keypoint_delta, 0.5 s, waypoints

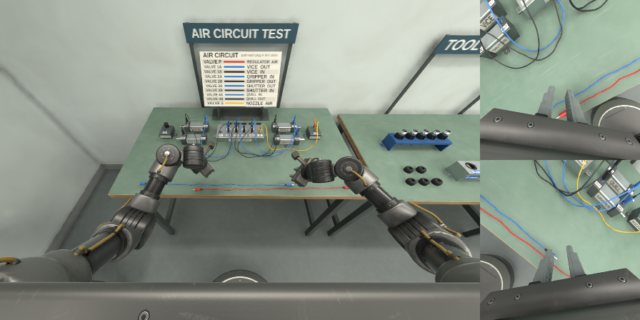R 249 660 447, -13 84 53, 59 -37 72, 26. L -158 663 477, 2 90 43, 67 30 -67, 22. Base. Head 0 52. Camera 775, 0 78 62, 100 0 0

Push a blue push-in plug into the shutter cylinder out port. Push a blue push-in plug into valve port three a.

R431561516634503475583492489 L407561521368492447407486466 B500500500
